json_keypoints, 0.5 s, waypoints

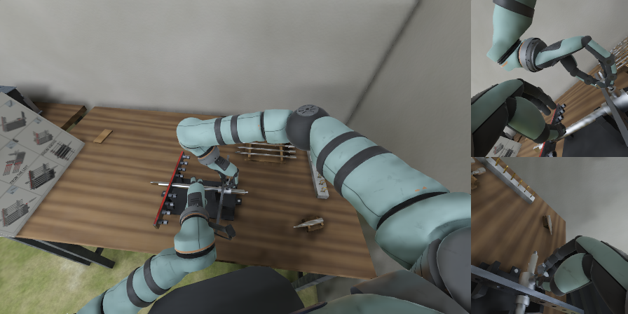R 424 -90 125, -4 1 -100, -63 -78 2, 6, tips 13 28 104, 18 46 105, 3 47 106. L 394 4 151, 54 -2 -84, -84 4 -54, 26, tips 12 -20 104, 18 -59 105, 3 -59 105. Base. Camera 97 -20 648, 62 -17 -76, -25 -97 1
{"right": {"points": [428.9, -91.5, 244.7, 431.8, -80.3, 124.6, 415.5, -100.5, 125.1], "thumb": [12.5, 27.6, 104.5], "index": [18.0, 45.8, 104.9], "middle": [3.5, 46.5, 106.2]}, "left": {"points": [328.9, 6.3, 252.2, 374.7, 5.0, 139.0, 413.2, 3.4, 163.8], "thumb": [12.3, -20.5, 104.3], "index": [17.8, -59.0, 105.1], "middle": [3.3, -58.9, 105.2]}, "base": [0.0, 0.0, 0.000]}

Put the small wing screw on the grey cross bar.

{"right": {"points": [428.4, -91.2, 240.1, 429.4, -82.3, 120.0, 416.9, -97.9, 120.4], "thumb": [13.3, 37.6, 101.5], "index": [17.2, 38.2, 101.9], "middle": [3.5, 42.2, 104.3]}, "left": {"points": [328.9, 6.4, 252.1, 374.7, 5.2, 138.8, 413.3, 3.5, 163.8], "thumb": [12.4, -21.2, 104.3], "middle": [3.3, -58.7, 105.1]}, "base": [0.0, 0.1, 0.000]}
